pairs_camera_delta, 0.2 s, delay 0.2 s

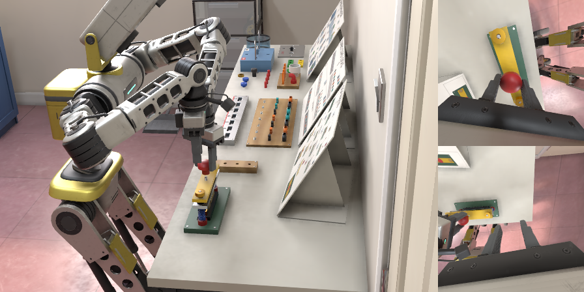R -52 18 1526, 5 89 45, -1 45 -89, 39. L -39 50 1757, 5 89 45, -78 -25 58, 42. Base. Camera 986, -5 -89 -45

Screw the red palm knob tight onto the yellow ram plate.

L: position x=+0 y=+6 z=+3 rotation rx=+0.0 ry=+0.0 rz=-0.1 grip=-10 | base forward=+0 left=+0 turn_left=+0.0
